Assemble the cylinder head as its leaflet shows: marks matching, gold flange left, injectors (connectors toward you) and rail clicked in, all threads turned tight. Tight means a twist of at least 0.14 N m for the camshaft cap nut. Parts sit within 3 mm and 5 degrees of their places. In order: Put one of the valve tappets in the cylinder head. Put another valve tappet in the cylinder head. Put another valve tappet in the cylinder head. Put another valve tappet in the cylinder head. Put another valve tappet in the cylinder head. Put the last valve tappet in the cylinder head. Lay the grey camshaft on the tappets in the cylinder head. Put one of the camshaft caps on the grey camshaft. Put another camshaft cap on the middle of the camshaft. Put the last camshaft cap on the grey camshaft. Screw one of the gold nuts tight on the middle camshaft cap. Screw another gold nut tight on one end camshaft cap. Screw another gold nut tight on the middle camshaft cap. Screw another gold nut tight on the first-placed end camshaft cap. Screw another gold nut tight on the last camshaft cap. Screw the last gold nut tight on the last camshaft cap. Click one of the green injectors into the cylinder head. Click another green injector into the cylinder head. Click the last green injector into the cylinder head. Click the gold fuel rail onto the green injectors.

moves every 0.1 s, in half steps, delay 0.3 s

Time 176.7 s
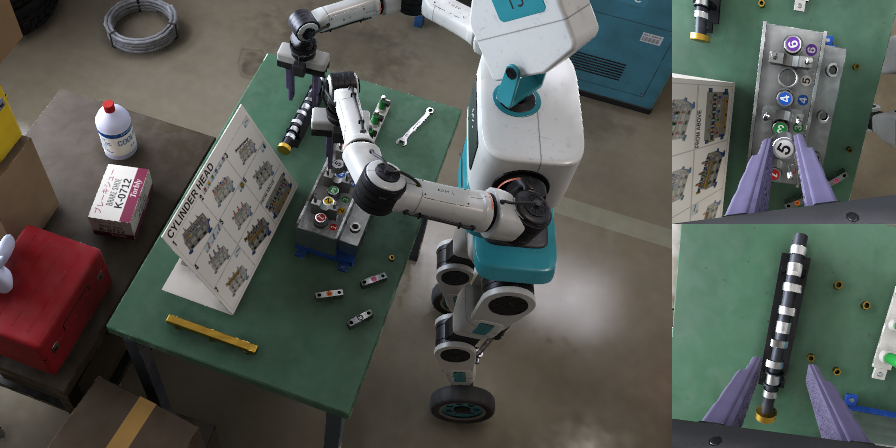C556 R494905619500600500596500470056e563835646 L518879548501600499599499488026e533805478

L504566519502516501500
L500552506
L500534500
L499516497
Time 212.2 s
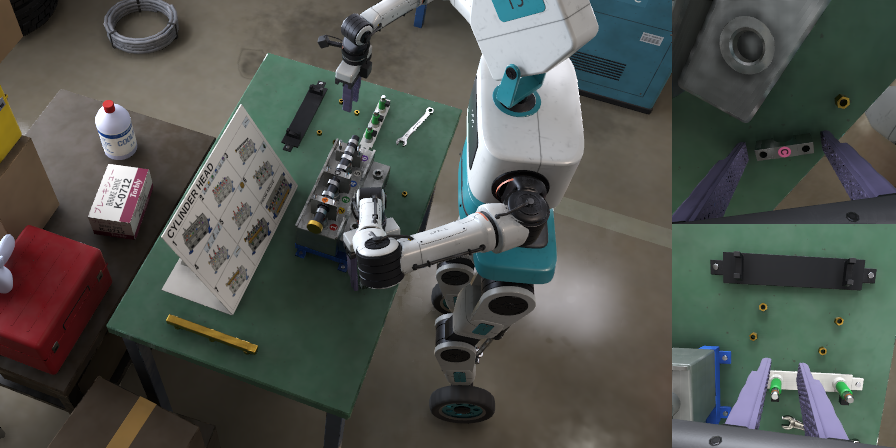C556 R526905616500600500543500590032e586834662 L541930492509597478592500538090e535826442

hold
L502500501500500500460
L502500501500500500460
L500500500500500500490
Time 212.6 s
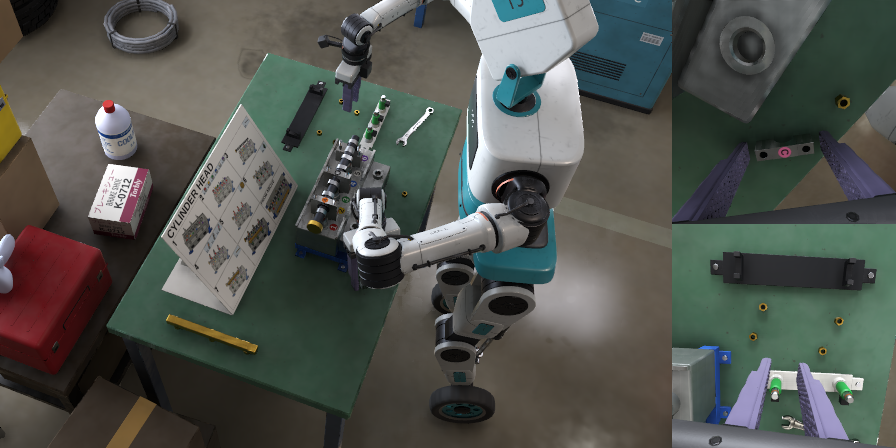C556 R526905616500600500543500590032e586834662 L541931492509597478592500538067e535826442

L500500500500500500490
L500500500500500500490
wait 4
Re500502500 L500484500e499484502
L500466500500496500500
L497438507500482500500
L496418516500466500500
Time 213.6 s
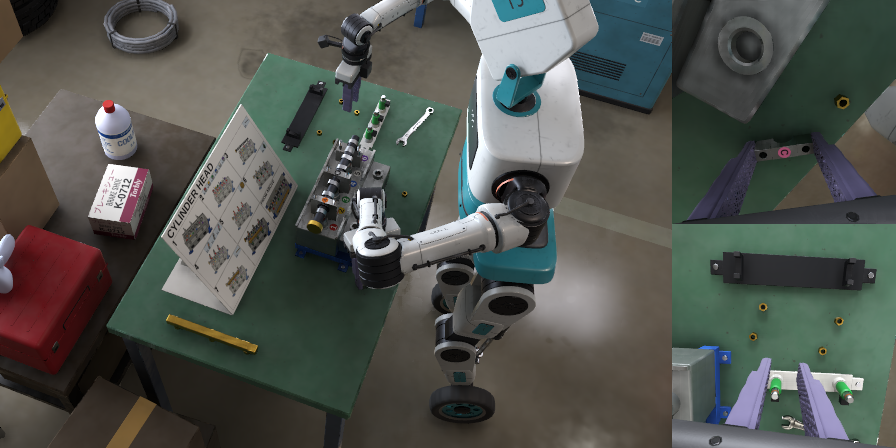C556 R526905616500600500543500590032e586834662 L541930492509597478592500538067e535825442

L492410533498450499500
L489414551499436497500e499460513
L485420567501432498500e495462530
L484428577500432500500
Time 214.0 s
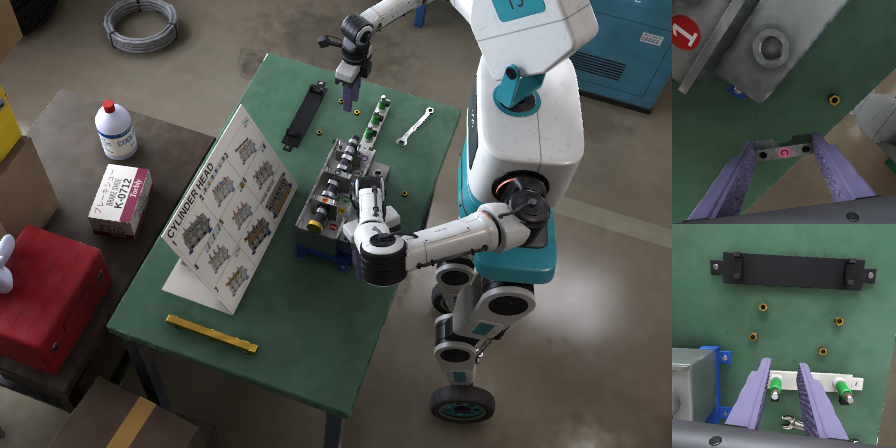C556 R526905616500600500543500590032e586834662 L541916494513597481584500555067e536817440

L483436584500434500500
L482440587500434500500
L481444591500434500500
L480446593502436501500e495472552
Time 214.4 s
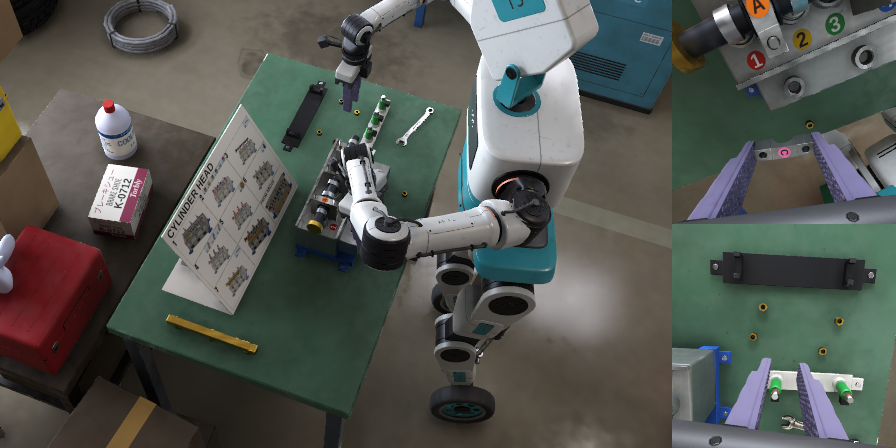C556 R526905616500600500543500590032e586834662 L537899509521597489546500589067e535809448

L479450595502436501500e499468553
L478454597502434501500
L478458597502432501500
L478462597502430501500
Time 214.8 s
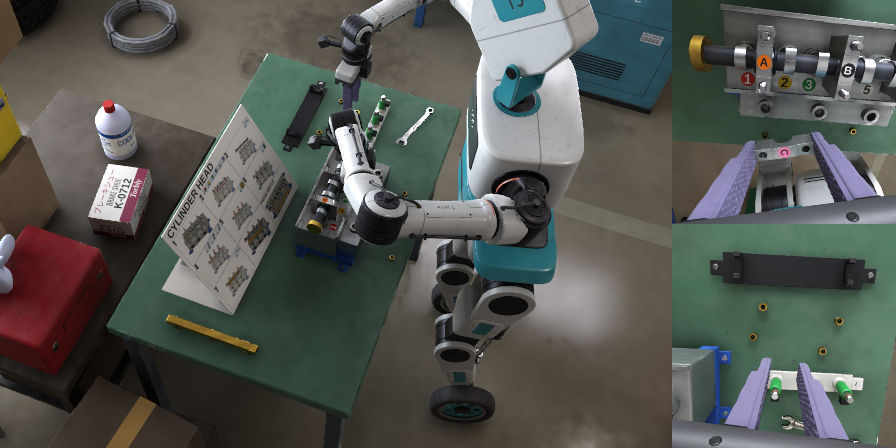C556 R526905616500600500543500590032e586834662 L533886530524597500499500600067e534803460

L480468593501428503500e508472557
L481476589499424502500e513470556
L484492577500422500500e513476550
L485510563502426501500e513482539
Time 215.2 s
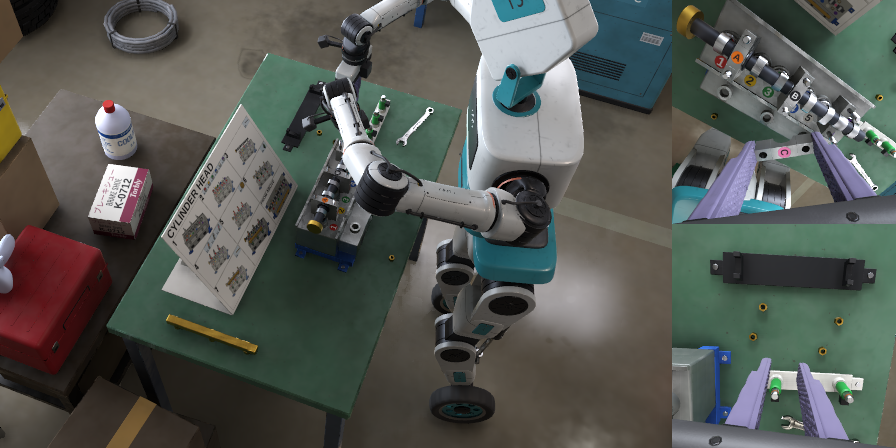C556 R526905616500600500543500590032e586834662 L529877551521597512449500586067e534798473

L490528539502442501500
L495540519502462501500
L499540508502480501500
L500532500
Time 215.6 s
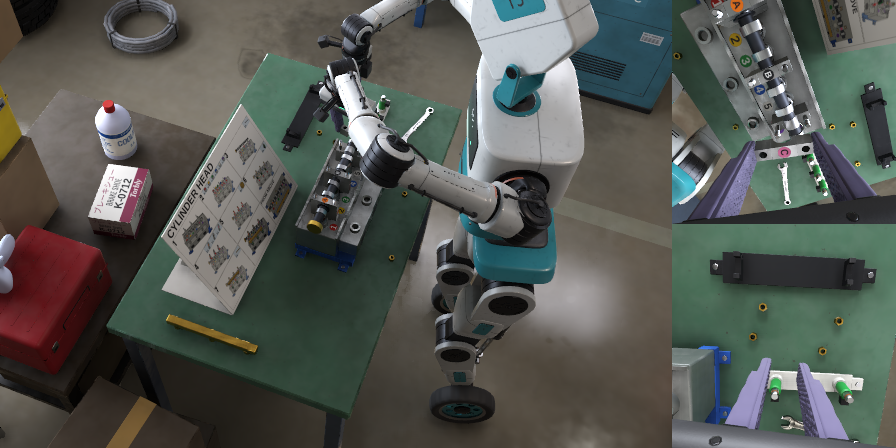C556 R526905616500600500543500590032e586834662 L525878567510597521409500542067e537795482

L501516498
hold
hold
L498504499
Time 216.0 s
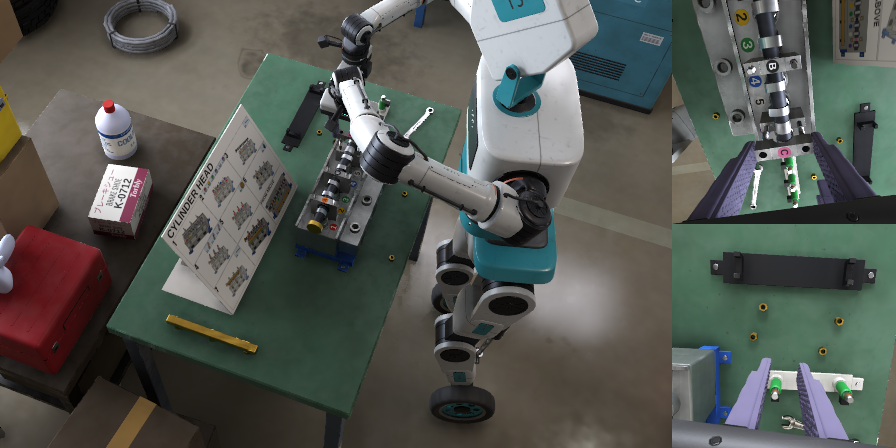C556 R526905616500600500543500590032e586834662 L525885568508597522406500534067e536797483

L498510499
L500516500
L500520500
L500524500
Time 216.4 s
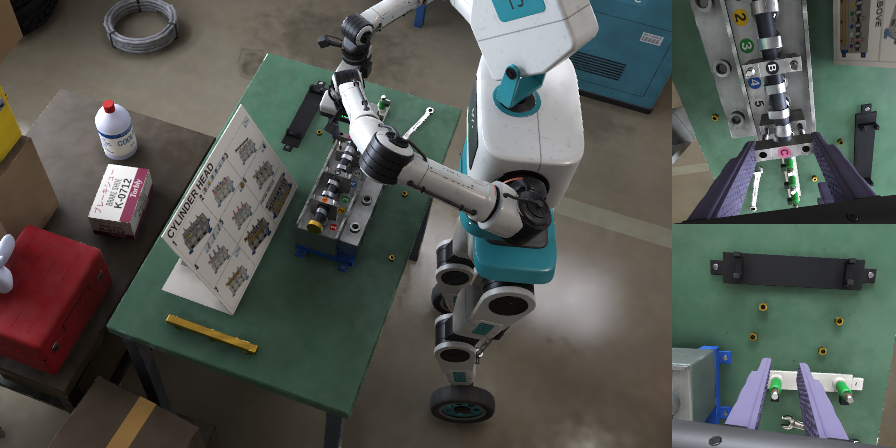C556 R526905616500600500543500590032e586834662 L525886568508597522406500534067e536797483

L500524500
L500526500
L500524500
L500518500e500502506
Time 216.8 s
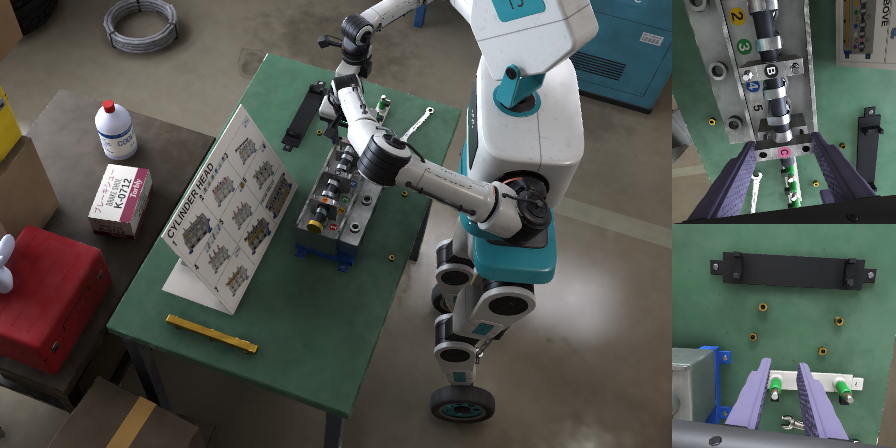C556 R526905616500600500543500590032e586834662 L525891568508597522406500534067e535800484

L500510500
L500504500
hold
hold
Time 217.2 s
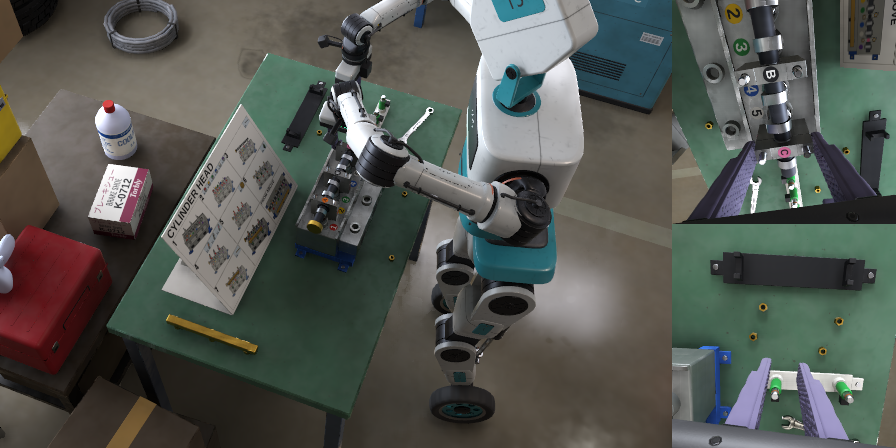C556 R526905616500600500543500590032e586834662 L525895568508597522406500534067e535801485

L500502500498500499516
hold
hold
hold
hold
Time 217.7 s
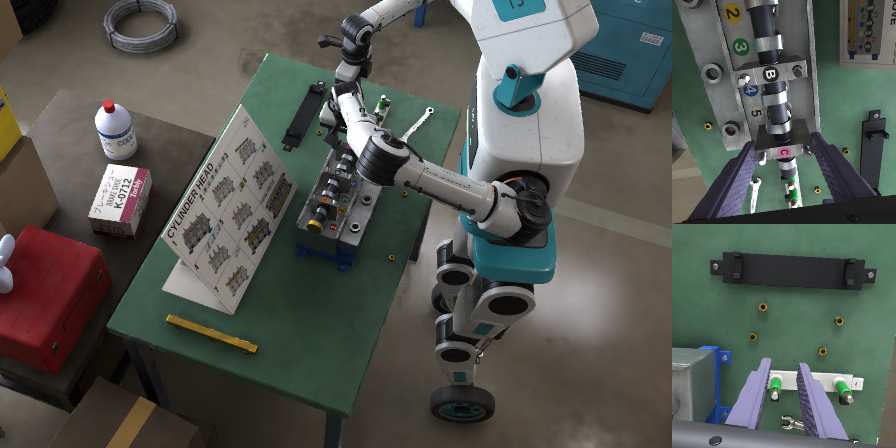C556 R526905616500600500543500590032e586834662 L525895568508597522406500534067e535801485

hold
R499504497502498501500 L500492500
R495512492502494501500 L500478500
R487526482500490500500 L500464496
